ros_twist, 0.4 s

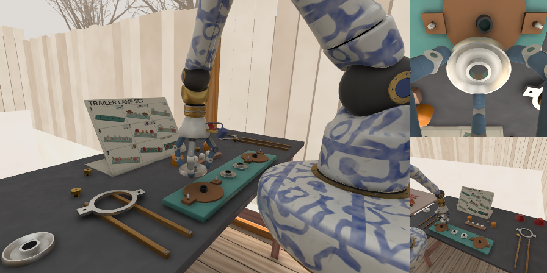R 443 6 85, 1 0 -100, 51 86 0, 74, tips 0 -45 146, 39 23 146, -39 23 146. Base. Camera 92 486 319, 53 -81 -23, -83 -56 3

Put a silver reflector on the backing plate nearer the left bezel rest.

twist: {linear: {x: -0.042, y: 0.005, z: 0.002}, angular: {x: 0.00, y: 0.00, z: 0.00}}
gripper: {position: 0.060}
thumb: {thumb_x: 0.000, thumb_y: 0.000, thumb_z: 0.000}
index: {index_x: 0.000, index_y: 0.000, index_z: 0.000}
middle: {middle_x: 0.000, middle_y: 0.000, middle_z: 0.000}
cmd_vel: {linear: {x: 0.000, y: 0.000}, angular: {z: 0.000}}
